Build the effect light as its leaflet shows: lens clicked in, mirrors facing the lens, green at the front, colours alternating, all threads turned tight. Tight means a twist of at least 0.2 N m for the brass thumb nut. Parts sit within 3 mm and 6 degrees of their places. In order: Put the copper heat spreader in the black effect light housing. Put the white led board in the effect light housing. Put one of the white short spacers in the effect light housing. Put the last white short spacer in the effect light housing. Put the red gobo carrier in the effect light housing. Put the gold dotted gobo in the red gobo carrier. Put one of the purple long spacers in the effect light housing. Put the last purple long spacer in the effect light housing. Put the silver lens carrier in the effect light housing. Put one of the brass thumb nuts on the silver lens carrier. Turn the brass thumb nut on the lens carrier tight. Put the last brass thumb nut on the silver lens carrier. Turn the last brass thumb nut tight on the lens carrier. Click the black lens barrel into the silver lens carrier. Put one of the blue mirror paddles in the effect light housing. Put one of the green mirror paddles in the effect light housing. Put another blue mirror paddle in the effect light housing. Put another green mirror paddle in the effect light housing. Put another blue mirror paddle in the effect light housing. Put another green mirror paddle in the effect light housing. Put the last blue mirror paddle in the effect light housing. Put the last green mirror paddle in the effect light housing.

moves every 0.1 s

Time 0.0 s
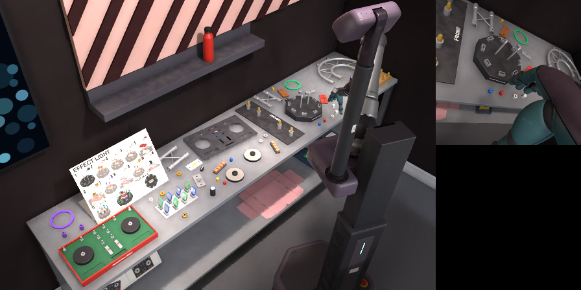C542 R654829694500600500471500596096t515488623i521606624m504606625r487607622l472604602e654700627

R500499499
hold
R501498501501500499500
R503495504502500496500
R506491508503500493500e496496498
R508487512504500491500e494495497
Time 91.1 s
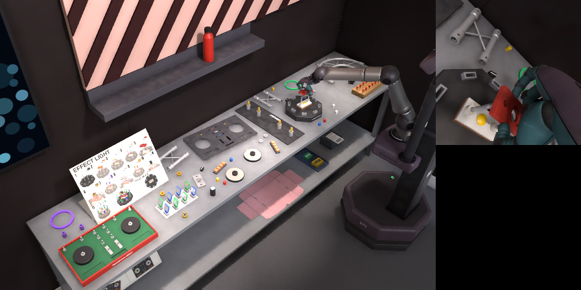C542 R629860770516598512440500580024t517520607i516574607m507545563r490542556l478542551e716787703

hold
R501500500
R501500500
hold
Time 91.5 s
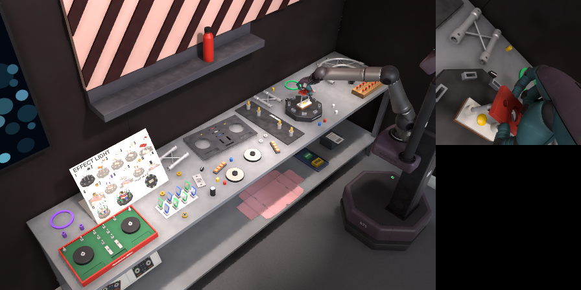C542 R628860770516598512439500580024t517520607i516574607m507545563r490542556l478542551e716787703

R501500500
hold
hold
R501498500
R501497500
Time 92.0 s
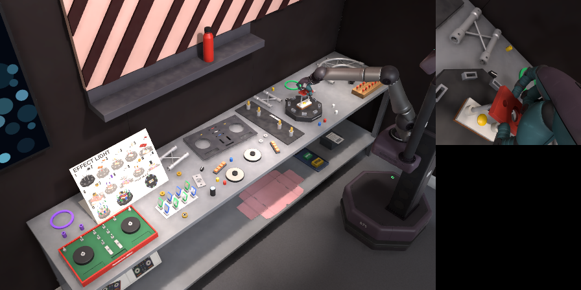C542 R628861770516598512439500580024t517520607i516574607m507545563r490542556l478542551e715787703

hold
hold
hold
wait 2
R502498500
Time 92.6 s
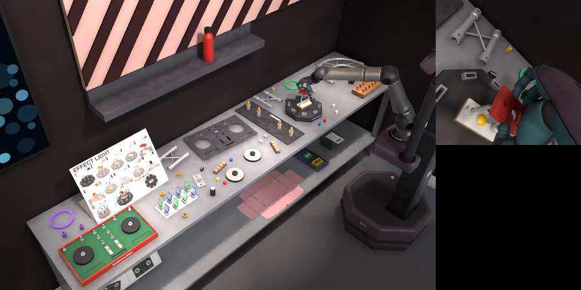C542 R628860770516598512439500580024t517520607i516574607m507545563r490542556l478542551e716787703

R502497499
hold
hold
hold
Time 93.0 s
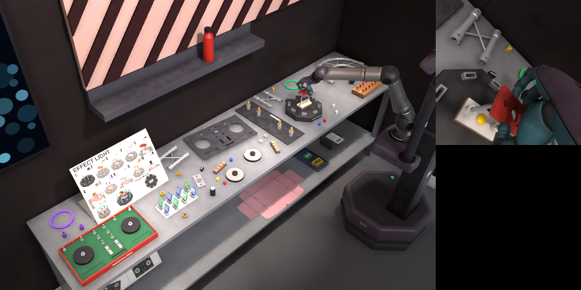C542 R629860770516598512439500580024t517520607i516574607m507545563r490542556l478542551e716786703

R501503500505500493500
R501506500510499488500t499509497r500501500
R500507499510499488500
R500506499
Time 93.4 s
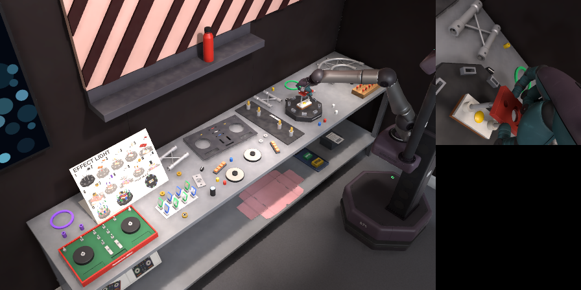C542 R629862770525595520439500579024t516520606i516574607m507545563r490543556l478542551e712789701

R501504500
R501503500
R501502500
hold
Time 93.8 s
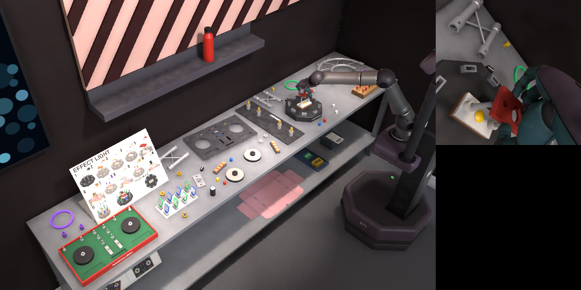C542 R629863770527594522439499579024t515520606i516574607m507545563r490543556l478542551e711790700

hold
hold
hold
R502496500
R502492500
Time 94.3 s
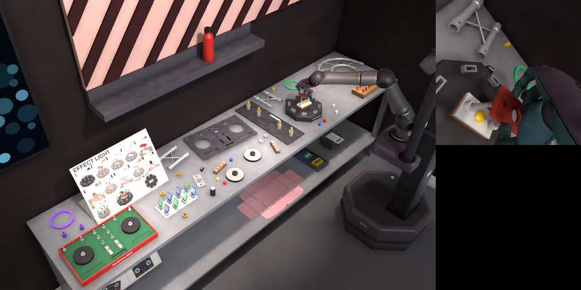C542 R629863770527594522439499579024t515520606i516574607m507545563r490543556l478542551e711790700

hold
R501494500
hold
hold
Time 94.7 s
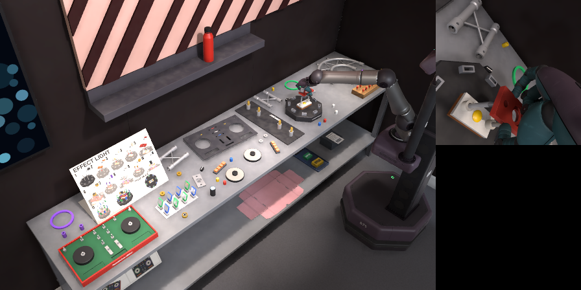C542 R629861770527594521439499579024t515520606i516574607m507545563r490543556l478542551e711789700

hold
R501500500501501501500
R501501500501502502500
R501503500501502502500
R502503500
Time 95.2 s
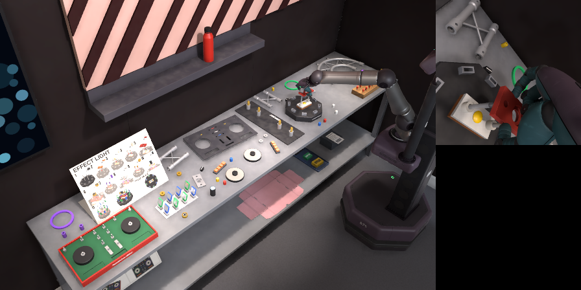C542 R629862770526594522440498580024t515520606i516574607m507545563r490543556l478542551e711790699

R502504500
R502503500
hold
R501501500t501509498
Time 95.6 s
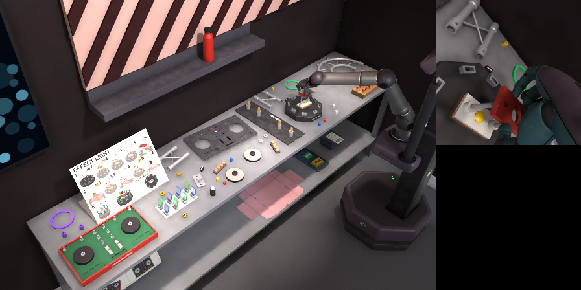C542 R629863770525594522440497580024t515520606i516574607m507545563r490543556l478542551e711790699

hold
hold
hold
R501504500
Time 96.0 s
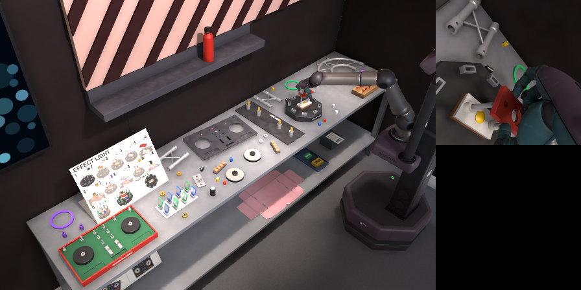C542 R629863770525594522440497580024t516520606i516574607m507545563r490543556l478542551e711790699

R501509500
R501511499
R501509499
R501505500
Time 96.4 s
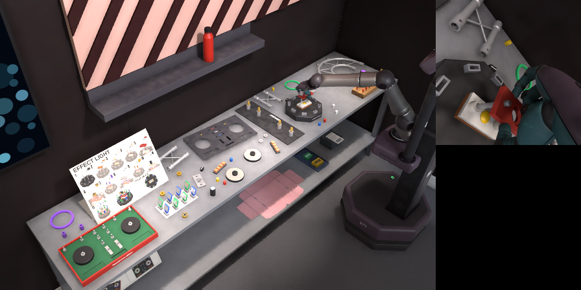C542 R629867770526594522440498580024t516520606i516574607m507545563r490543556l478542551e710791699

R501502500
hold
hold
hold
R501510500e494505496
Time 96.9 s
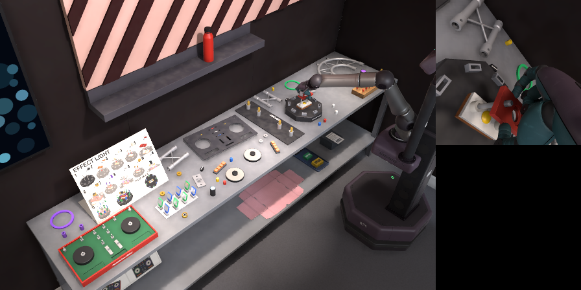C542 R629867770525594522440497580024t516520606i516574607m507545563r490543556l478542551e709791699

R501521500
R501530500
R502531500
R502522500
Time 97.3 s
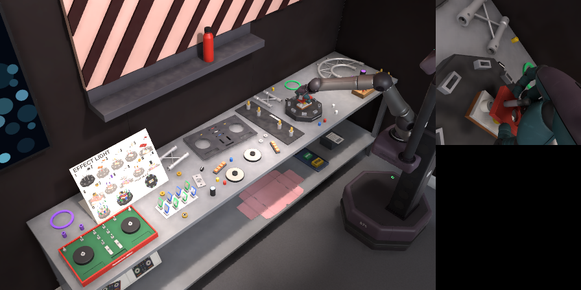C542 R629875770526594522440498580024t516520606i516574607m507545563r490543556l478542551e707793697

hold
hold
hold
hold
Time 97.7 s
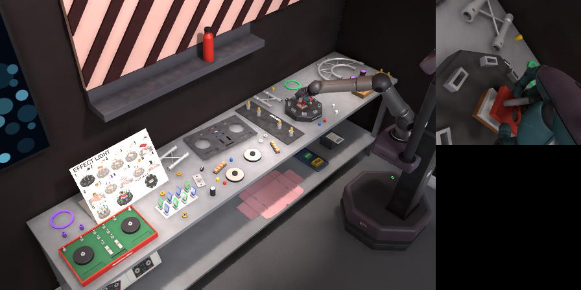C542 R629878770525594522440497580024t516520606i516574607m507545563r490543556l478542551e706794697

Rt501504499i501495498
R501500500t501500500i500499500
Rt498498501i500502500
R501498500t499496502i499504501
R501487500t499495503i499504502
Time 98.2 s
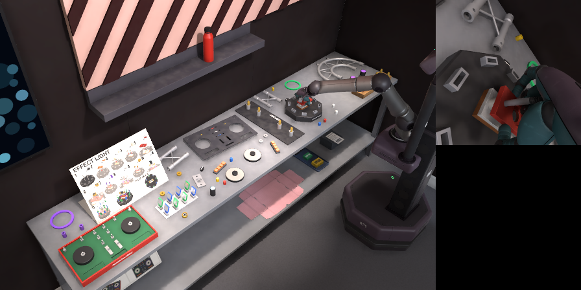C542 R629878770525594522440497580028t515518607i516577607m507545563r490543556l478542551e705794697

R501473500
R501456500
R501446500
R502445500i500501501m500499505r500500503l500499501
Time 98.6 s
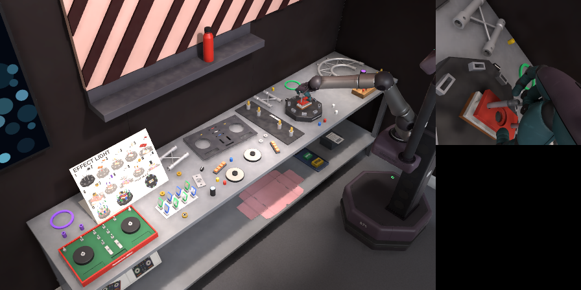C542 R629867770525594522440497580033t515514609i515579609m507545563r490543556l478542551e709791698

R502450500t500499500m500499506r500500504l501498505
R502465500m500500506r500496505l500498504
R501480500m500500506r500498505l501498504
Rm500500505r500500503l501499504
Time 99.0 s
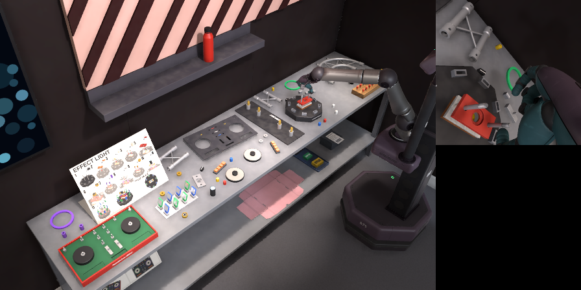C542 R629855770525594522440497580033t515514609i515580610m507544570r490540562l478539555e713789699

Rm500500504r500501503l501500504
Rr500500502
hold
Rr500500501
Rt501498503i500503505m499500505
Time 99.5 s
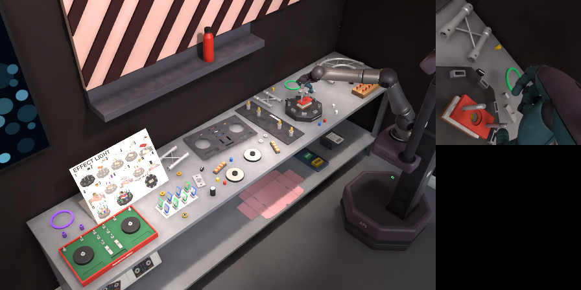C542 R629854770525594522440497580034t515513610i515581610m506544574r490541565l479539559e713789699

Rt503492510i502511512m499504523
Rt500483514i503520514m498528544
Rt500479510i505520508m499552544r500499501
Rt499483503i506509502m499552526
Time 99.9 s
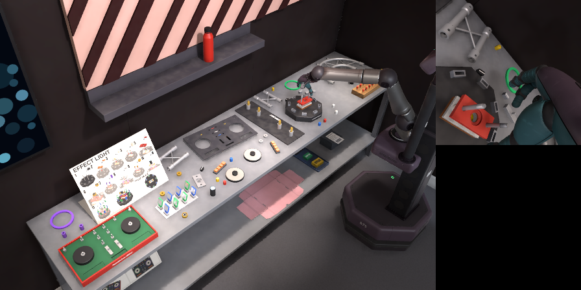C542 R629854770525594522440497580083t516494624i519604625m504580623r490540566l479539559e713789699

Rt500492500i505504499m503537507
Rt499496499m502517500
hold
Ri501503499
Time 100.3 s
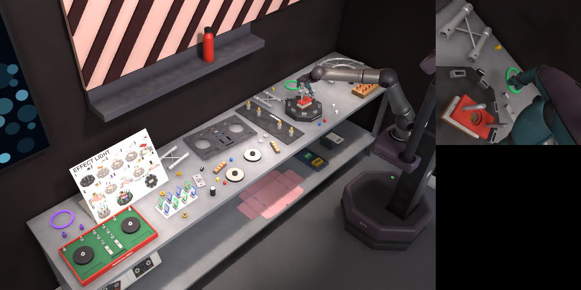C542 R629854770525594522440497580096t515488623i523603625m506606625r490540566l479539559e713789699

Rt500502501i501500500m500499500
R499497493499496501500t500517502i501489501m500488500
R496494482499490501500i500489500
R491495464498481502500i500491499m500488500
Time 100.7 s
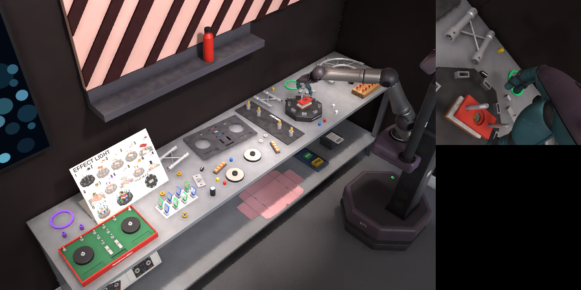C542 R628854767524595523436498577076t515503625i524593626m506595625r490540566l479539559e714788699

R486499447497472503500t500509499i500492499m500488500
R482505433495466504500t500510499i500488500m500488500
R479510425494461504500t500512500i500487500m500488500
R478516422493459504500t500511500i500488500m500488500
